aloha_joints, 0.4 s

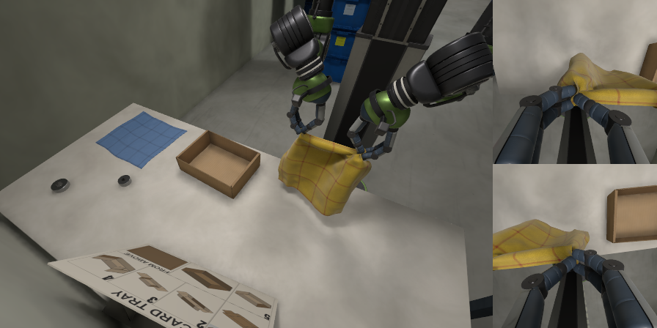R joints -9 7 115 41 -106 114, 485 -91 288, 7 1 -100, 2 -100 -1, 0, tips 0 -7 146, 12 5 147, -12 4 147. L joints -11 6 115 39 -104 116, 485 73 288, 7 1 -100, 2 -100 -1, 0, tips 0 6 143, 12 -8 145, -12 -8 145. Torso joints 792. Base. Camera 968 53 693, -54 -37 -76, -55 83 -2
[-0.187, 0.113, 2.007, 0.686, -1.813, 2.027, 0.00, 0.000, 0.006, 0.143, 0.012, -0.008, 0.145, -0.012, -0.008, 0.145, -0.162, 0.116, 2.004, 0.714, -1.846, 1.984, 0.00, 0.000, -0.007, 0.146, 0.012, 0.005, 0.147, -0.012, 0.004, 0.147, 0.792, 0.000, 0.000, 0.000]

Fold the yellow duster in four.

[-0.176, 0.110, 2.008, 0.690, -1.817, 2.020, 0.00, 0.000, -0.001, 0.140, 0.012, -0.002, 0.143, -0.012, -0.002, 0.143, -0.170, 0.117, 2.003, 0.707, -1.844, 1.987, 0.00, 0.000, 0.008, 0.138, 0.012, -0.007, 0.142, -0.012, -0.007, 0.142, 0.792, 0.000, -0.019, 0.000]
